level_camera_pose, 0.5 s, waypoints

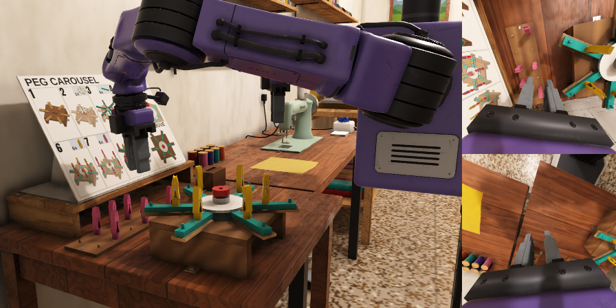R 126 130 1091, 0 100 0, 7 0 -100, 24. L -199 199 833, 7 100 5, 67 -1 -74, 24. Base. Camera 346, 0 21 98, 100 1 0
R532532523500600500507500400024 L450550458507600505567499426024 B500500500

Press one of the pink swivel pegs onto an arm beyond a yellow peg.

L440565469506599510589499455024
